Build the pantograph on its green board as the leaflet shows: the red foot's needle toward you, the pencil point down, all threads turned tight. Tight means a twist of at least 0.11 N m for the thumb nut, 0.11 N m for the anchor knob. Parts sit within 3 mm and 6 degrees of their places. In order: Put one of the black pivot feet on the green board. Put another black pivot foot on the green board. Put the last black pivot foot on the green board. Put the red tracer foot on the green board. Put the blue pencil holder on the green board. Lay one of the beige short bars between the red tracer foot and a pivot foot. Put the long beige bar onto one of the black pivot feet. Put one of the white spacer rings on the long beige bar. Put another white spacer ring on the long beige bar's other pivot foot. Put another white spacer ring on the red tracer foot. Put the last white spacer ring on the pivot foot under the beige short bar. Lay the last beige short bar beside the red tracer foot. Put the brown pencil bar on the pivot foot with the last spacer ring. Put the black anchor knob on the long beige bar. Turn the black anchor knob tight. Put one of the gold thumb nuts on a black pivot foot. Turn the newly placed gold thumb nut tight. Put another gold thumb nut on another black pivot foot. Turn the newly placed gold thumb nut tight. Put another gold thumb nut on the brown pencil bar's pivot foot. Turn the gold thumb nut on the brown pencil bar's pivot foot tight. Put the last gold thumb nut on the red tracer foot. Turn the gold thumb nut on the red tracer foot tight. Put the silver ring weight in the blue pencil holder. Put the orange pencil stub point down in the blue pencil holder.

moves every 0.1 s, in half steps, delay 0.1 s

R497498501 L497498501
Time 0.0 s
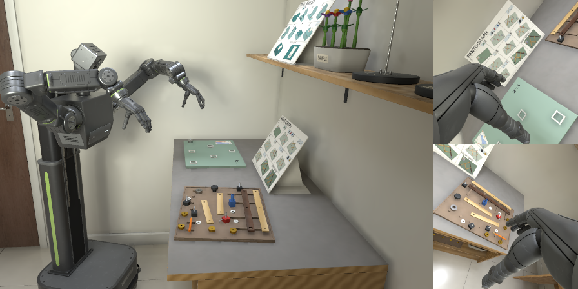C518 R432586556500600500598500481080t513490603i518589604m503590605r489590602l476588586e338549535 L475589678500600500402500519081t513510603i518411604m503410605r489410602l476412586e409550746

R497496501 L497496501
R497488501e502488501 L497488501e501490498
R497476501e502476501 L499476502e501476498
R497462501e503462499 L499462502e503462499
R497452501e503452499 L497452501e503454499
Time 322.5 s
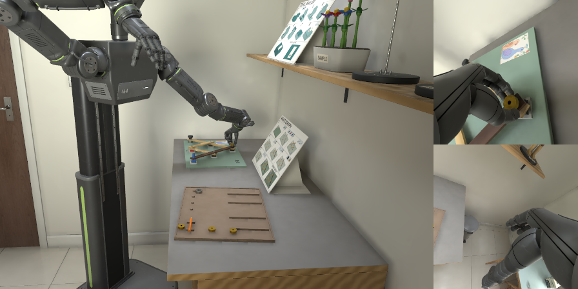C518 R459522482500600500587500451080t513490603i518589604m503590605r489590602l476588586e363485491 L530651727500600500559500419021t513480605i520447606m505446605r492466555l482467550e492582659

L498500499502576501500t501486496i499504498m500507498r500500498l500500498
L498500499500600500500t501483495i499508497m499508497
L497498501501614498500t501485496r500500497l501500498
L497498501501618498500t500487496l501499498
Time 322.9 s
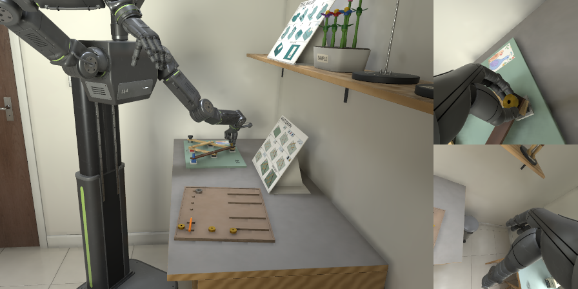C518 R459522482500600500587500451080t513490603i518589604m503590605r489590602l476588586e363485491 L531652727499600500523500403017t513477604i520446605m505447605r492466554l482467548e486589650

L497500501501620498500r500500498e410550514
L497500501501620498500t500486496r500500498l500500498
L497500501501620498500
L497498501498622499500r500500498l500500498
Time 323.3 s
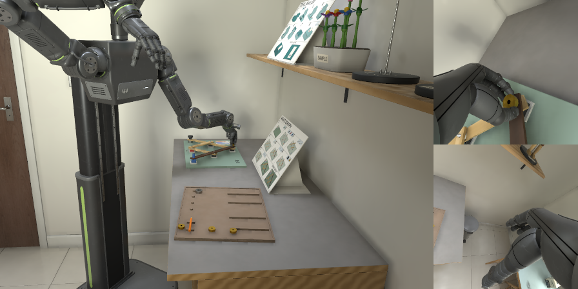C518 R459522481500600500587500451080t513490603i518589604m503590605r489590602l476588586e363485491 L530652727499600500453500412017t514477604i520447605m504448605r492466551l483466546e472598650

L497498501498622499500
L497500501497622498500e454472617
L496498502497620498500t499487496r499499498l500499499
L497498501497620498500
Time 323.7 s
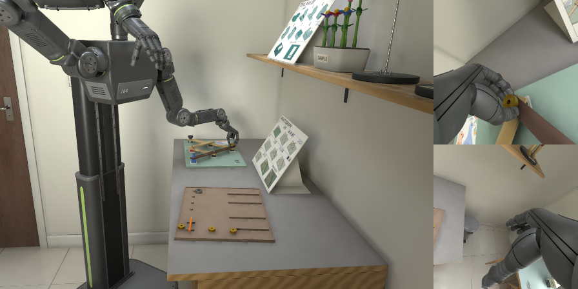C518 R459522482500600500587500451080t513490603i518589604m503590605r489590602l476588586e363485491 L531652727500600501403500477017t514477604i520447605m504448605r492466549l482466544e457596673

L496498502498616499500
L499500502497608501500
L497500501497584501500
L497498501497548501500
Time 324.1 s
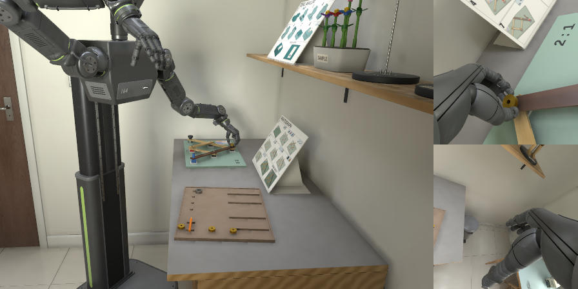C518 R459522482500600500587500451080t513490603i518589604m503590605r489590602l476588586e363485491 L531652727500600501407500538017t513477604i520447605m504448605r491466548l482465544e463586686

hold
hold
hold
hold
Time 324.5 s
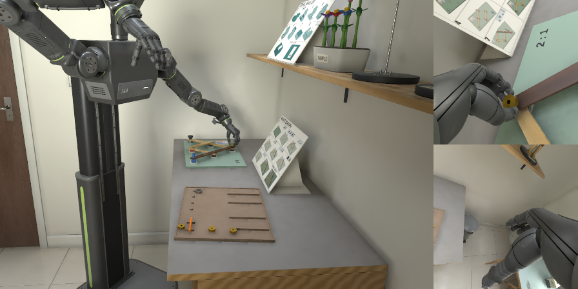C518 R459522482500600500587500451080t513490603i518589604m503590605r489590602l476588586e363485491 L531652727500600500417500556017t513477604i520447605m504448605r491466548l482465544e471577691

hold
L496498500t499493499i499504499m501503499
L496498500500494500500t501500500i500501500m500501500
L497496501500470500500t500501500i500499500m500499500
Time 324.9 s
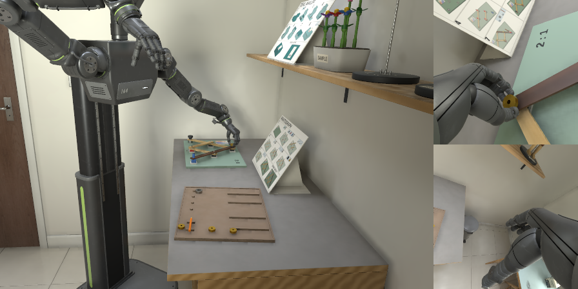C518 R459522482500600500587500451080t513490603i518589604m503590605r489590602l476588586e363485491 L531652727500600500417500556017t513477604i520447605m504448605r491466548l482465544e471577691

L497494501500440500500t500501500i500498500m499498500e434576451
L495494501501410498500t500501500i500498500m500498500
L495494501501390498500t500502500i500497500m500497500
L496496500501378498500t500505500i500494500m500493500r500500502l500500501e457570400
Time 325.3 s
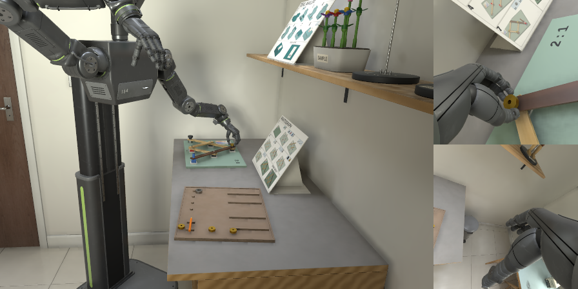C518 R459522482500600500587500451080t513490603i518589604m503590605r489590602l476588586e363485491 L530651728499600500402499520022t513480604i521445605m504445605r491466548l482465544e458592681

L498498499501376498500t499503500m501494500r500501503l500500503
L499498497501374498500i499496500l500501503e524540382
L501500498501376498500r500500505l501502504
L501500498503374499500r500500504
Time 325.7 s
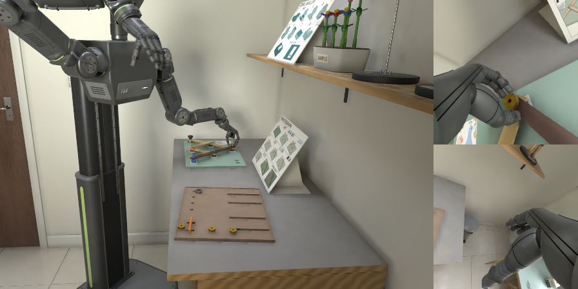C518 R459522482500600500587500451080t513490603i518589604m503590605r489590602l476588586e363485491 L530651727500600499410499456031t513483604i520439605m505439605r491466550l482466546e458599667

L500498500502376501500l501501502
L500498500502376501500r500500502l500500502
L500498500503376502500
L500498500502376504500
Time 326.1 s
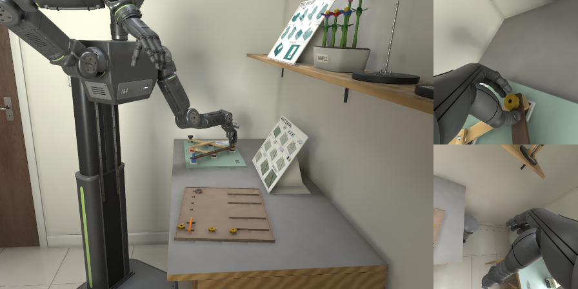C518 R459522481500600500587500451080t513490603i518589604m503590605r489590602l476588586e363485491 L530651727501600499466499406032t512483604i520439605m505439605r492466554l482467549e473597650

L502496501502376504500
L502498501501384503500
L502500501502398501500
L499498502500432500500
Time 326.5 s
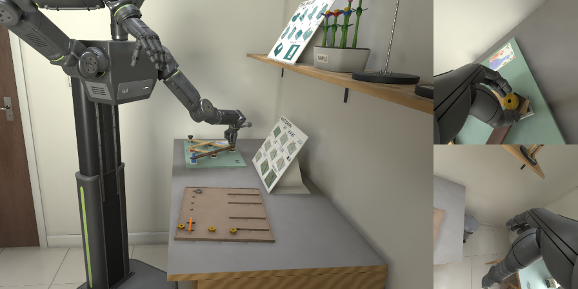C518 R459522481500600500587500451080t513490603i518589604m503590605r489590602l476588586e363485491 L530652727500600500547500412032t512483604i520439605m505439605r491466555l482467550e491583657

hold
hold
hold
hold
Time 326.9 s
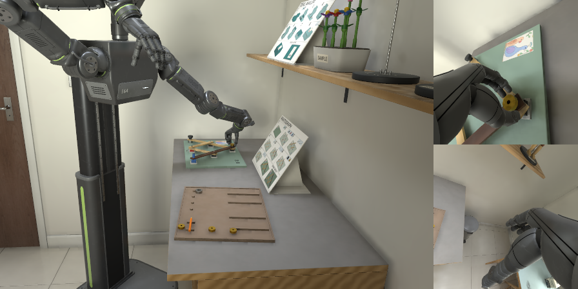C518 R459522482500600500587500451080t513490603i518589604m503590605r489590602l476588586e363485491 L530652728500600500565500424032t512483604i520439605m505439605r491466555l482467550e493580662

hold
hold
Lt500495500i500505500m500505500
hold
Lt500495500i500505500m500505500
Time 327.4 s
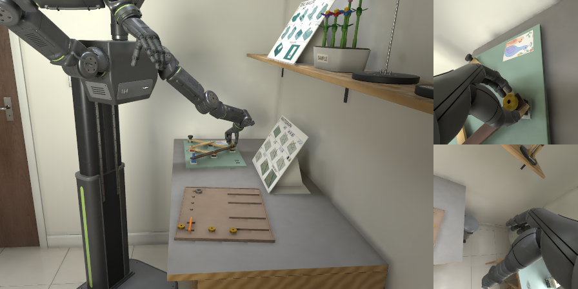C518 R459522482500600500587500451080t513490603i518589604m503590605r489590602l476588586e363485491 L530652727500600500565500424030t513482604i520440605m505440605r491466555l482467550e493580662

Lt500496500i500505500m500505500
L498500499500502500500t500496500i500505500m500505500
Lt500501500i500505500m500503500
Lt500497499i500501499m500502499
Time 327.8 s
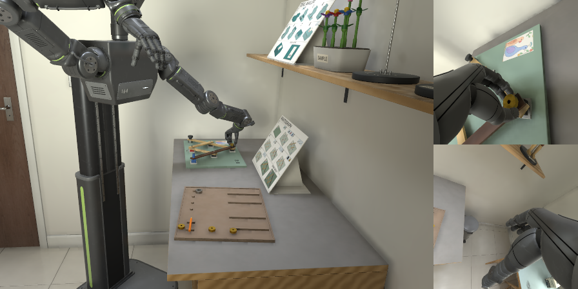C518 R459522482500600500587500451080t513490603i518589604m503590605r489590602l476588586e363485491 L530652727500600500565500424019t513478605i520446606m505446606r491466555l482467550e493580662

L497498501500506500500t501491498i499503499m500504498r500500499l500500499
L497500501500532500500t501484496i499505498m500506497r500500497l501500498
L497500501502562501500t501484495i499506498m500507497
L497498498502592501500i499507498m500508497l501500498
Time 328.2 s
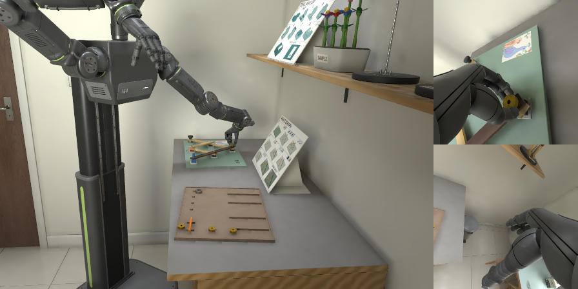C518 R459522482500600500587500451080t513490603i518589604m503590605r489590602l476588586e363485491 L531652728500600500560500420018t513477604i520447605m505446605r492466554l482467549e492581660

L497498498503610499500r500500498l501500498
L497498501501620498500m499508497r500500498
L497500501501624498500t500486496r500500498l500500498
L497500501501624498500
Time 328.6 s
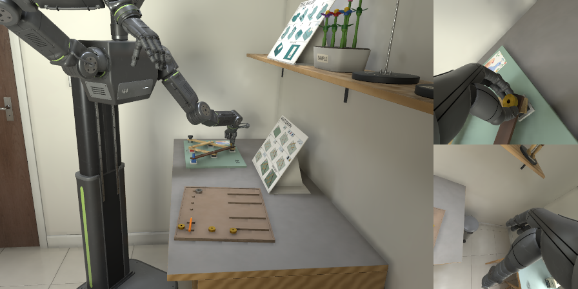C518 R459522481500600500587500451080t513490603i518589604m503590605r489590602l476588586e363485491 L530652727500600500502500400017t514476604i520447605m506446605r492467552l483467547e483592648

L497500501501624498500r500500498l500500498
L497500501501626498500
L497498501499626497500
L498498503499626497500t499486496r500499498l500499499
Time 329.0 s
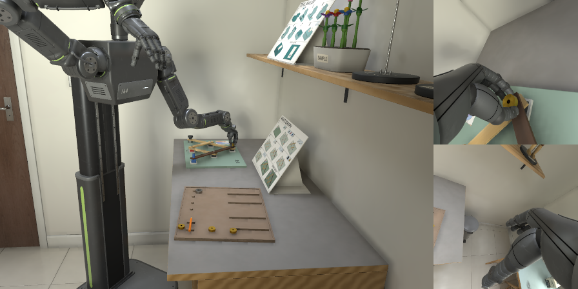C518 R459522481500600500587500451080t513490603i518589604m503590605r489590602l476588586e363485491 L530652727499600501433500426017t514476604i520447605m505446605r492467549l482467545e466599655

L498498503497624498500
L496498502497624498500e498446617
L497498501497622498500
L499500502498612499500
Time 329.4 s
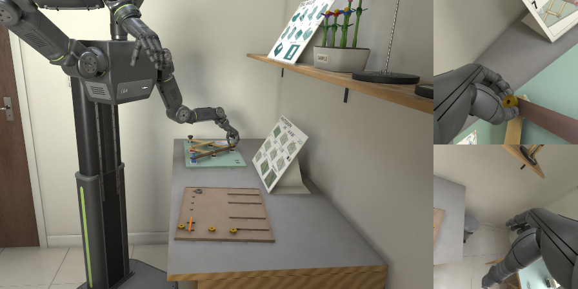C518 R459522482500600500587500451080t513490603i518589604m503590605r489590602l476588586e363485491 L530652727500600500400499503017t513476604i520447605m505447605r492466548l482466544e459592680

L499500502498600499500r500499499l500499499
L499500502497570501500
L497498501
L497498501499512502500
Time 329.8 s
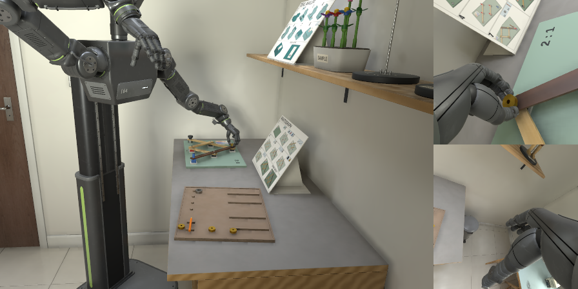C518 R459522481500600500587500451080t513490603i518589604m503590605r489590602l476588586e363485491 L531652727500600500415500553017t514476604i520447605m505447605r492465547l482465543e469579690

Lt498485496r499499500
hold
L497500501
Lt499487496m500507498
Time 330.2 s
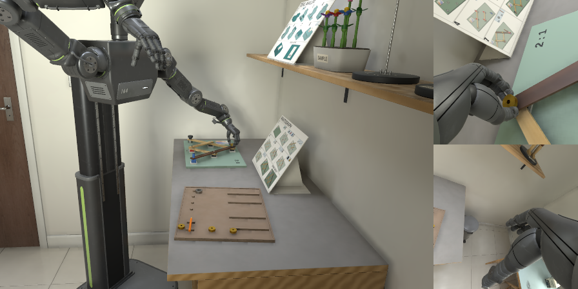C518 R459522481500600500587500451080t513490603i518589604m503590605r489590602l476588586e363485491 L530652727499600500418500557017t513476604i520447605m505447605r491464547l482465543e472577692

Lt500494498i500503499m500503499
L497500501t501500500i500499500m500500499
L497498501498478499500t500501500m500499500
L497496501499450497500t500501500i500498500m500498500
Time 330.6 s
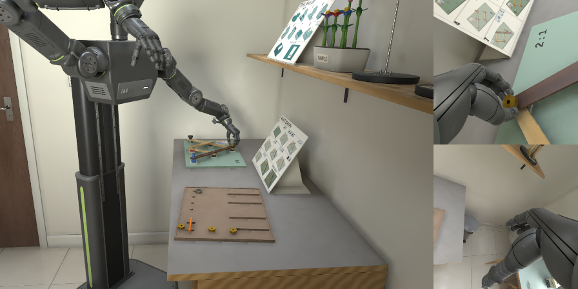C518 R459522481500600500587500451080t513490603i518589604m503590605r489590602l476588586e363485491 L531652727499600500418500557019t513478604i520446605m505446605r491464547l482465543e470578691

L496494500501416498500t500502500i500498500m500498500
L496494500501394498500t500504500i500496500m500496500e423592415
L497496498501380498500t500505500i500494500m500494500r501502502l500501503
L497498498501376498500t500503500r500502505e479564390
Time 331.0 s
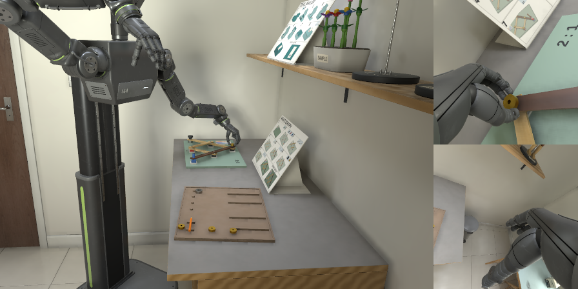C518 R459522482500600500587500451080t513490603i518589604m503590605r489590602l476588586e363485491 L530651728499600500400499509026t513481604i520443605m505442605r491464547l482465543e457594678

L498498499501374498500r500501504l501502505
L500498500501374498500r500500503l500500503
L500498500503372499500r500500502l500500502
L500498500502372501500l500500501
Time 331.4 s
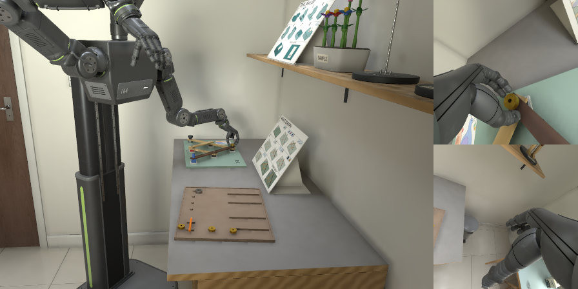C518 R459522481500600500587500451080t513490603i518589604m503590605r489590602l476588586e363485491 L530651727500600499422500437032t513483604i520439605m505438605r492466552l482467548e463600658

L500498500502374501500r500500502l500500501
L500496500502374501500
L498496499503374502500r500500502l501500501
L498496499503374502500
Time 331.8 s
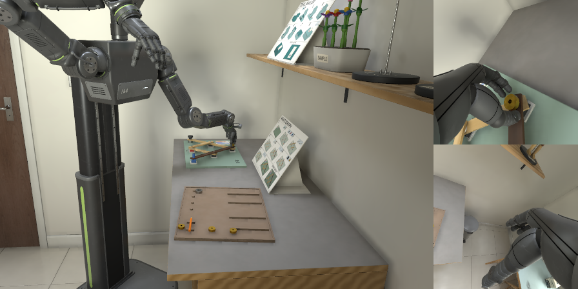C518 R459522481500600500587500451080t513490603i518589604m503590605r489590602l476588586e363485491 L530652727501600499479499402032t513483604i520439605m505438605r492466554l481467549e476595649

L500498500503380502500
L501500503501390503500r500500501l500501501
L499498502501420503500
hold
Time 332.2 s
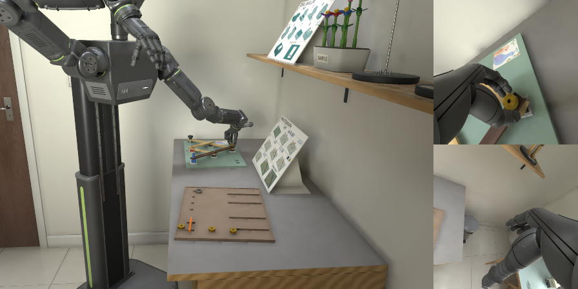C518 R459522481500600500587500451080t513490603i518589604m503590605r489590602l476588586e363485491 L531652727500600500556500417032t513483604i520439605m505438605r492466555l482467550e492581660

L496496500500484500500
hold
hold
hold
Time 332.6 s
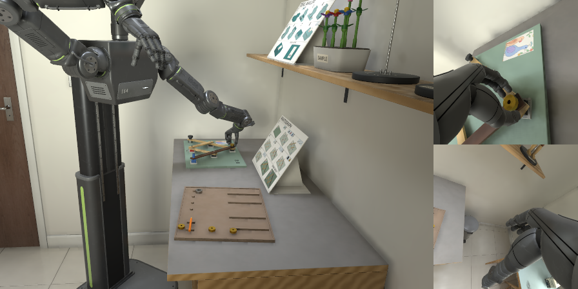C518 R459522482500600500587500451080t513490603i518589604m503590605r489590602l476588586e363485491 L530652727500600500566500425032t513483604i520439605m505438605r492466556l482468550e493579662

hold
L499500502500502500500t500496500i500504500m500504500
Lt500495500i500505500m500505500
Lm501505500
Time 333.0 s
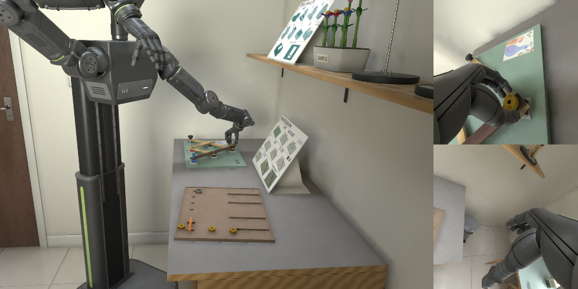C518 R459522482500600500587500451080t513490603i518589604m503590605r489590602l476588586e363485491 L530652727500600500565500424026t513480604i520442605m505441605r492466556l482468550e493579662

Lt500496500i500505500m501505500
Lt500496500i500505500m500505500
L498498499500502500500t500501500i500505500m500505500
Lt500499500i500501500m500501500
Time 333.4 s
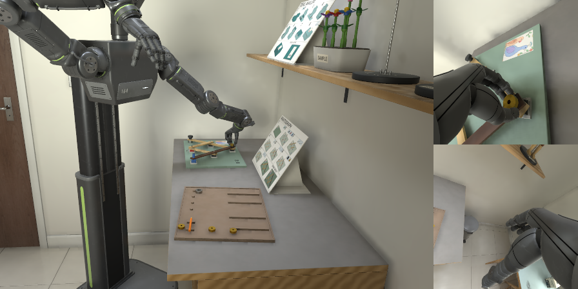C518 R459522482500600500587500451080t513490603i518589604m503590605r489590602l476588586e363485491 L530652727500600500565500424020t513479605i520446606m505446606r492466556l482468550e493580662

L497498501500506500500t500492498i499502499m500502498r500500499l500499499
L497500501500532500500t501485496i499504498m500504497r500500497l501500498
L497500501500562500500t501483495i499507498m499507497
L497500498501592498500t501486496l501500498
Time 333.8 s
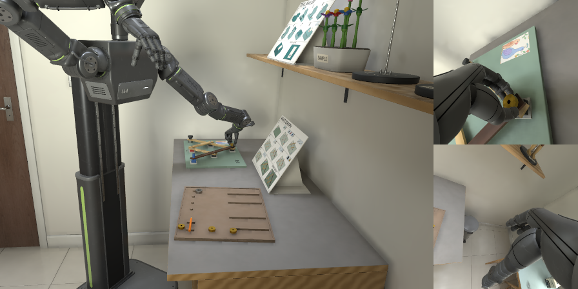C518 R459522482500600500587500451080t513490603i518589604m503590605r489590602l476588586e363485491 L531652728500600499556500417018t513477604i520446605m506446605r492466554l482467549e492581660

L497498498503610499500t501486496i499508498r500500498l501500498
L497498501503620499500r500500498
L497500501503624499500r500500498l500500498
L499500502501624498500
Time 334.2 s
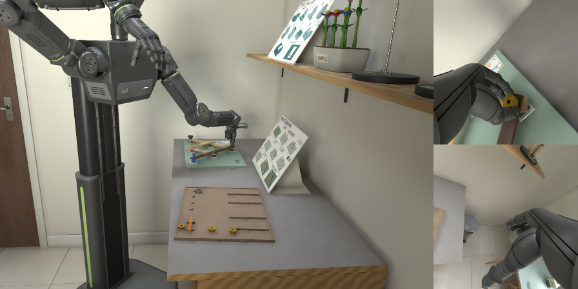C518 R459522481500600500587500451080t513490603i518589604m503590605r489590602l476588586e363485491 L530652727499600500492500400017t514476604i520446605m504447605r492466552l483467547e482592648

L497500501499624497500t499486496r500500498l500500498
L497498501499624497500
L497498501499626497500
L499498502498626499500r500499498l500499499
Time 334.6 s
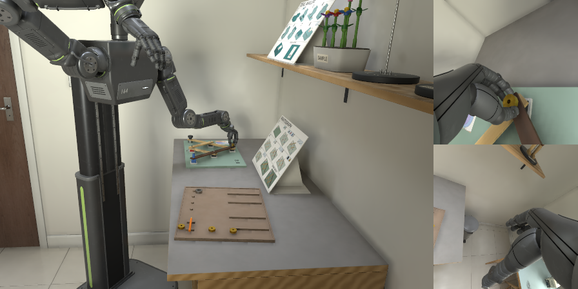C518 R459522481500600500587500451080t513490603i518589604m503590605r489590602l476588586e363485491 L530652727500600501420500441017t514476604i520446605m504447605r492467549l482467545e462600660

L497500501498626499500
L496498502497624498500e500446617
L496498502497622498500
L499498502497610498500
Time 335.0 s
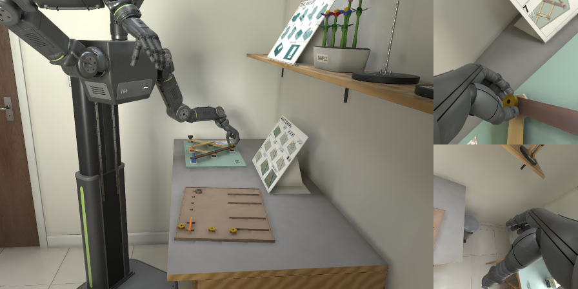C518 R459522482500600500587500451080t513490603i518589604m503590605r489590602l476588586e363485491 L530652727500600501400500504017t513476604i520446605m504447605r492466548l482466544e457595676

L500500500497596501500
L499500502497568501500
L497498501497538501500
hold
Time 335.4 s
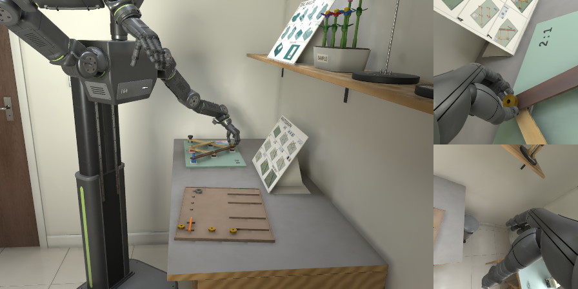C518 R459522481500600500587500451080t513490603i518589604m503590605r489590602l476588586e363485491 L531652727500600500416500555017t513476604i520446605m504447605r492466548l482466544e469580690

hold
hold
Lt498487496r500499499l500499499
Lt499494498i499504499m500503499
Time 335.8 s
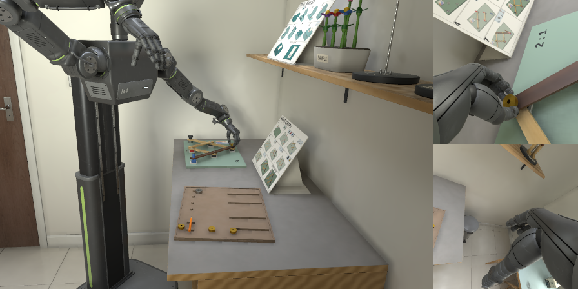C518 R459522482500600500587500451080t513490603i518589604m503590605r489590602l476588586e363485491 L531652727500600499418500557017t513476604i520446605m504447605r492466548l482466544e472576692

L497498501500494500500t501500500i500499500m500499500r500501500l500500501
L497496501500470500500t500501500r500501501l500501501
L496494500500442500500t500501500i500498500m500498500
L496494500501410498500t500502500i500498500m500498500e416594429
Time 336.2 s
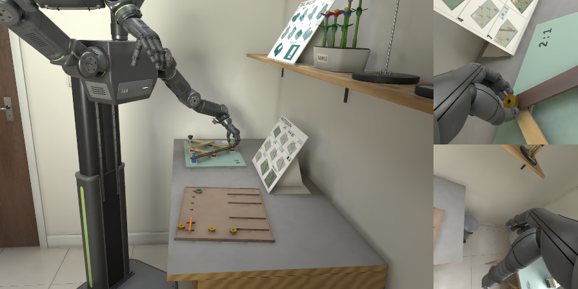C518 R459522482500600500587500451080t513490603i518589604m503590605r489590602l476588586e363485491 L531652727499600499410500544021t513478604i520444605m504446605r492466548l482466544e466583688

L496496500501390498500t500503500i500497500m500496500
L497498498501378498500t500505500i500495500m500494500r500500503l500500501e454576398
L497498498501374498500t499503500l500500503
L498498499501374498500m501497500r500501503e521544382
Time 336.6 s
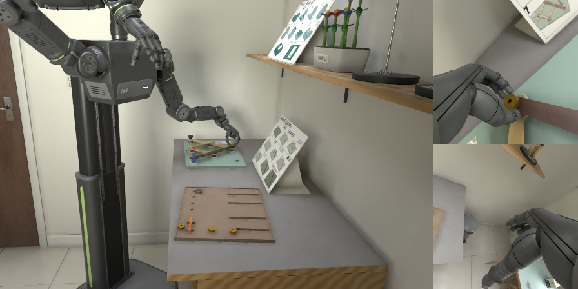C518 R459522482500600500587500451080t513490603i518589604m503590605r489590602l476588586e363485491 L530651727499600499401499485029t513482604i520441605m504441605r492466550l482466545e457594677

L500498500501374498500r500499503l501502503
L501500498502374501500r500500503l501501503
L501498498502374501500l500500501
L501498498503374502500r500500502l500500501
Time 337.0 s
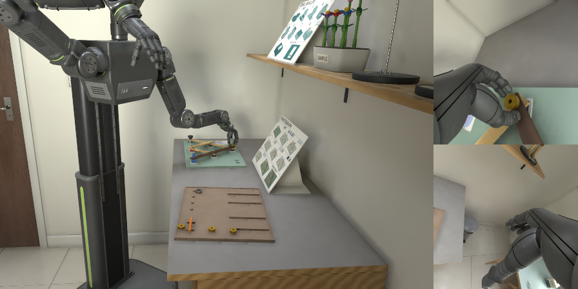C518 R459522481500600500587500451080t513490603i518589604m503590605r489590602l476588586e363485491 L530651727500600499440499420031t513483604i520439605m505439605r492466554l482468549e464600657

L500498500503374502500l500500501
L500498500503374502500
L499496502503376502500
L499498502501382503500
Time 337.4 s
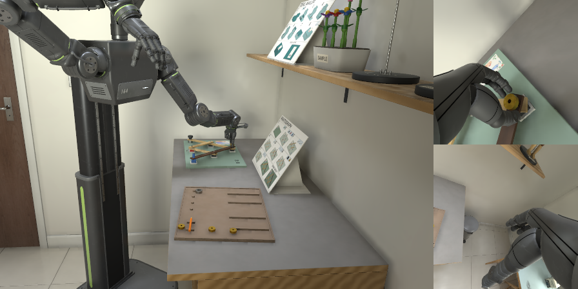C518 R459522481500600500587500451080t513490603i518589604m503590605r489590602l476588586e363485491 L530652727501600499513499401031t512483604i520439605m505439605r492466555l482468550e482592648

L501500503499396502500
L499498502499432502500
hold
L498496499499490502500
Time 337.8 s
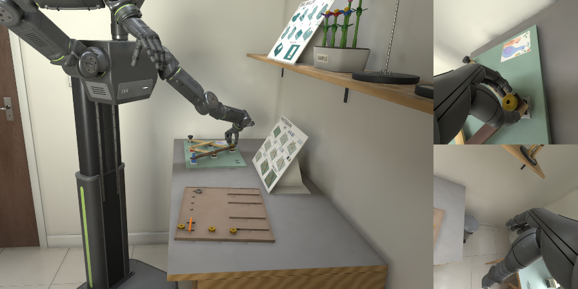C518 R459522482500600500587500451080t513490603i518589604m503590605r489590602l476588586e363485491 L530652728500600500564500423031t512483604i520439605m505439605r492466555l482468550e493581661

L499496497500498500500
L498498499
Lt500497500i500503500m500502500
Lt500495500i500505500m500505500
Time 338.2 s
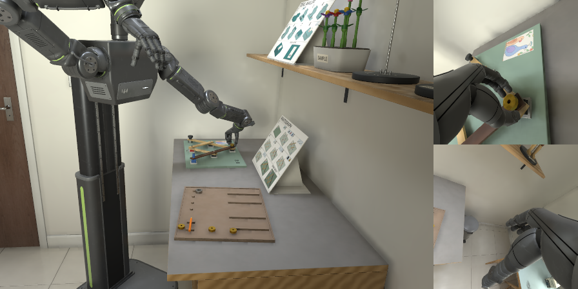C518 R459522481500600500587500451080t513490603i518589604m503590605r489590602l476588586e363485491 L530652727500600500565500424030t513482604i520439605m505439605r492466555l482468550e493579662

Li500505500
Lt500496500i500506500m500505500
L498498499500502500500t500496500i500506500m500505500
Lt500498500i500506500m500505500
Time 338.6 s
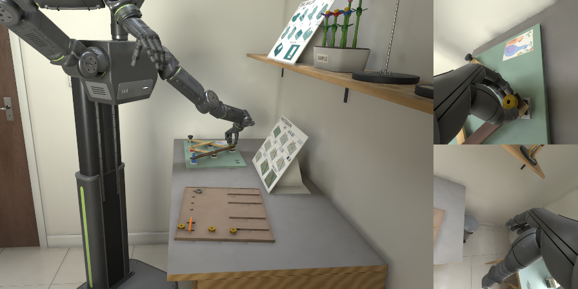C518 R459522482500600500587500451080t513490603i518589604m503590605r489590602l476588586e363485491 L530652727500600500565500424020t513478604i520446606m505444605r492466555l482468550e493579662

Lt500499500i500502500m500501500
L497498501t500493499i499503499m500502499
L497498501500506500500t501487497i499505498m500504498r499500498l500499498
L497498501502532501500t501484495i499507497m499506497l501500498
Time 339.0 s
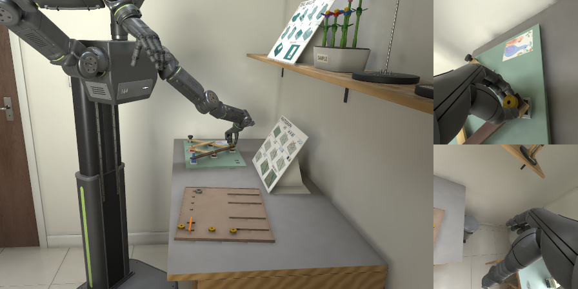C518 R459522482500600500587500451080t513490603i518589604m503590605r489590602l476588586e363485491 L530652727500600500564500424018t513478605i520447606m506446605r492466555l482468550e493579662

L497498501502562501500m499507497r500500497l501500498
L498498499503592499500t501484495i498509497m500509497l501499498
L497498498501610498500r500500498l501500498
L496498500501620498500r500500498l500500498
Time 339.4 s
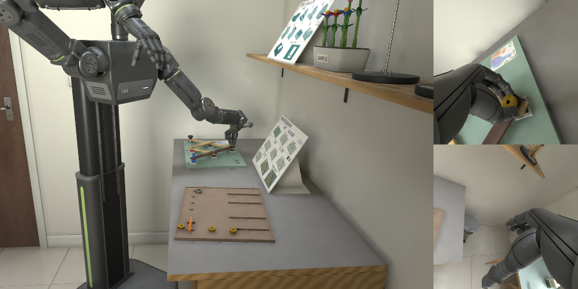C518 R459522482500600500587500451080t513490603i518589604m503590605r489590602l476588586e363485491 L531652727500600500529500404016t513476604i520448605m505446605r492466552l483467547e489586653

L497498501501624498500e417556488
L497500501501624498500m499508497r500500498l500500498
L497500501501624498500
L497500501501624498500r500500498l500499498
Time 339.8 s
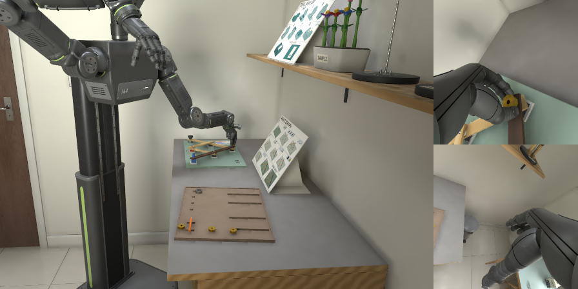C518 R459522481500600500587500451080t513490603i518589604m503590605r489590602l476588586e363485491 L531652727499600500456500410016t514476604i520448605m505446605r492466550l482467545e475596649

L497500501499626497500
L497498501497626498500
L496498502497626498500t499485496r500499499l500499499e465464621
L496498502497624498500
